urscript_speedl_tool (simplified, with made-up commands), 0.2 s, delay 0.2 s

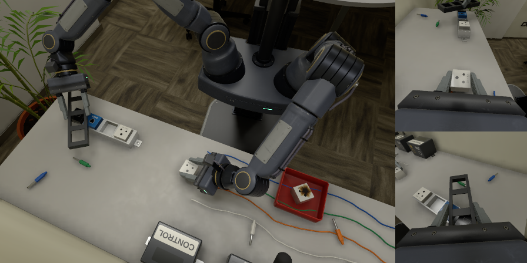R -395 716 472, 17 63 -76, -98 0 -21, 57. L -32 759 300, -71 58 40, 49 0 87, 44. Base. Camera 798, -1 87 49, 100 1 0

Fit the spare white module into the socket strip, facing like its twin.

right: speedl(in_tool([0.000, 0.000, 0.000, 0.00, 0.00, 0.00]), a=5)
right: rq_move(145)
left: speedl(in_tool([0.090, -0.004, -0.061, 0.17, -0.01, -0.14]), a=5)
left: rq_move(176)
set_base([0.000, 0.000, 0.00])
